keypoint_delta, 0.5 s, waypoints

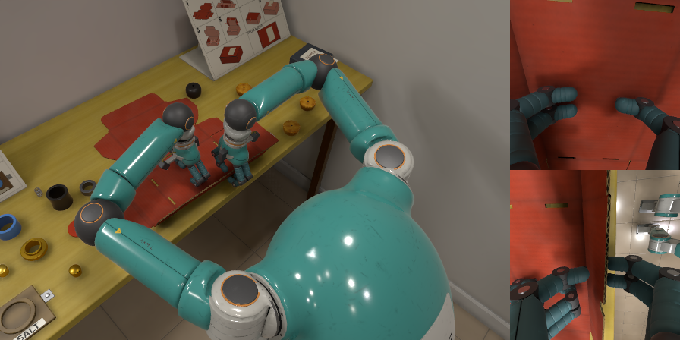R -28 842 664, -12 99 4, 71 11 -70, 17, tips 0 -15 128, 12 19 130, -12 19 130. L -137 883 693, 4 100 6, -70 -1 71, 43, tips 0 32 128, 12 -28 127, -12 -28 128. Base. Camera 883, 4 78 63, 100 -5 0

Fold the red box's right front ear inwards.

R533457534499500510502499480t500491502i500504500m500504500 L500516500497501502505500494t500499504i500492508m500495505 B500500500
